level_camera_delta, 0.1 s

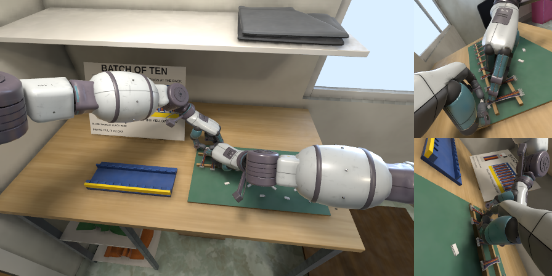R 70 611 465, 11 90 42, -74 -21 64, 0, tips 44 96 117, 38 141 147, 7 49 80. L 3 610 537, 2 100 -9, -100 3 3, 3, tips 24 -41 133, 27 -73 136, 9 -56 79. Base. Head 0 46. Camera 631, 0 71 70, 100 0 0

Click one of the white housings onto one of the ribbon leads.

R501514500498500497500t500500500i504494502m500500500 L500501501500500500497t501493497i501507497m500500500 B500500500
